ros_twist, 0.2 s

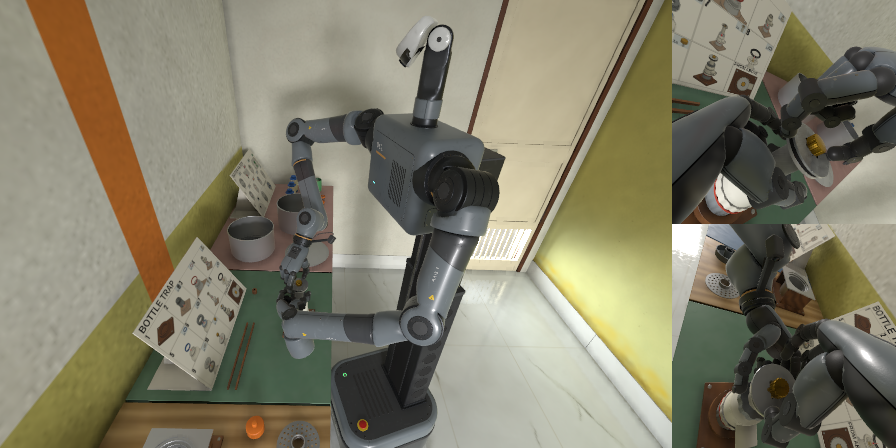R 373 -73 209, -1 0 -100, 76 65 -1, 39, tips 17 8 115, 27 85 117, 6 43 75, -13 40 66. L 370 -74 164, -63 -76 -17, -78 60 20, 36, tips 17 -10 123, 27 -82 125, 6 -44 74, -13 -40 67. Base. Camera 501 663 930, -28 -79 -54, -95 30 4

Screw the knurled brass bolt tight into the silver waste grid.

right_twist: {linear: {x: -0.001, y: 0.000, z: 0.038}, angular: {x: 0.00, y: 0.00, z: 0.00}}
right_gripper: {position: 0.040}
right_thumb: {thumb_x: 0.000, thumb_y: 0.000, thumb_z: 0.000}
right_index: {index_x: 0.000, index_y: 0.000, index_z: 0.000}
right_middle: {middle_x: 0.000, middle_y: 0.000, middle_z: 0.000}
right_ring: {ring_x: 0.000, ring_y: 0.000, ring_z: 0.000}
left_twist: {linear: {x: 0.000, y: 0.000, z: 0.000}, angular: {x: 0.00, y: 0.00, z: 0.00}}
left_gripper: {position: 0.037}
left_thumb: {thumb_x: 0.000, thumb_y: 0.000, thumb_z: 0.000}
left_index: {index_x: 0.000, index_y: 0.000, index_z: 0.000}
left_middle: {middle_x: 0.000, middle_y: 0.000, middle_z: 0.000}
left_ring: {ring_x: 0.000, ring_y: 0.000, ring_z: 0.000}
cmd_vel: {linear: {x: 0.000, y: 0.000}, angular: {z: 0.00}}
